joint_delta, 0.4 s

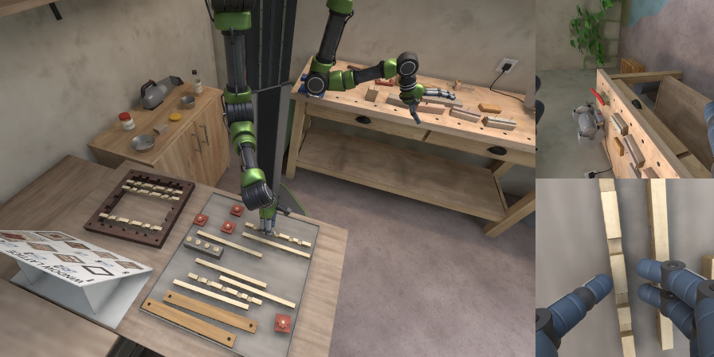R joints 17 -1 87 26 -108 33, 439 -270 58, 21 2 -98, 63 -77 13, 19, tips 0 -19 146, 12 17 146, -12 18 147. L joints 43 -14 132 0 -92 0, 402 521 317, 66 62 -42, -31 -28 -91, 126, tips 0 75 145, 12 -74 147, -12 -74 147. Torso joints 830. Base. Camera 835 -545 882, -56 35 -75, 49 87 4

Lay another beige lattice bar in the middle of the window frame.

R498499492502507498501t500500500i500500500m500500500 Li500500500m500500500 B500500500
